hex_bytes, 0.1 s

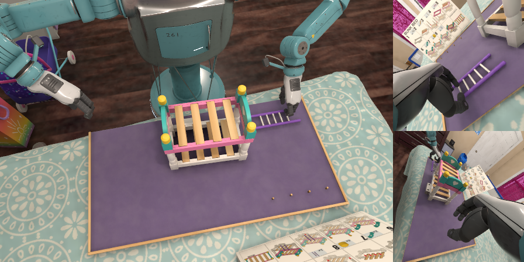R -341 611 379, 0 100 0, 91 0 -42, 34, tips 15 22 125, 24 71 125, 6 71 125. L 292 834 507, 0 100 0, -17 0 98, 9, tips 17 -30 106, 18 -65 108, 6 -43 74. Base. Camera 876, -3 89 45, 100 3 0

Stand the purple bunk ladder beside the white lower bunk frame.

800800800800800800A4D8008008008008008008008008008007FF849800800800E70800800800800800800800800800800800800
